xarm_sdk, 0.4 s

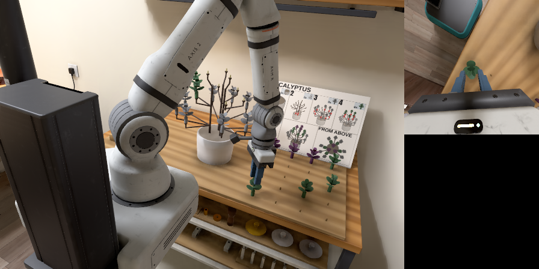R 351 -227 939, 0 0 -100, 82 57 0, 29. Base. Camera -368 -353 1466, 80 36 -48, 44 -90 5
arm.set_servo_cartesian([350.8, -226.5, 938.6, -179.9, -0.2, 124.9])
arm.set_gripper_position(224)
base.move(0.0, 0.0, 0.0)

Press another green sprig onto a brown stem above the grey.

arm.set_servo_cartesian([351.0, -226.7, 925.8, -179.9, -0.2, 124.9])
base.move(0.1, 0.0, 0.0)
